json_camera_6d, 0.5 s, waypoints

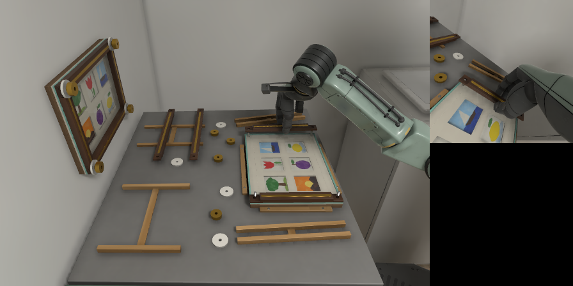R 203 -54 871, 3 80 61, 4 -61 79, 17, tips 19 38 149, 31 74 150, 8 75 150, -14 51 67. Base. Camera 1306, -4 -81 -58
{"arm": {"position": [0.203, -0.054, 0.871], "rotation": [-0.998, 0.002, 0.055, 0.043, -0.606, 0.794], "gripper": 0.017, "thumb": [0.019, 0.038, 0.149], "index": [0.031, 0.074, 0.150], "middle": [0.008, 0.075, 0.150], "ring": [-0.014, 0.051, 0.067]}, "base": [0.000, 0.000, 0.000]}

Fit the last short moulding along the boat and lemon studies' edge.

{"arm": {"position": [0.203, -0.049, 0.874], "rotation": [-0.998, 0.001, 0.055, 0.043, -0.607, 0.794], "gripper": 0.002, "thumb": [0.021, 0.053, 0.144], "index": [0.030, 0.067, 0.148], "middle": [0.007, 0.067, 0.147], "ring": [-0.014, 0.051, 0.067]}, "base": [0.000, 0.000, 0.000]}
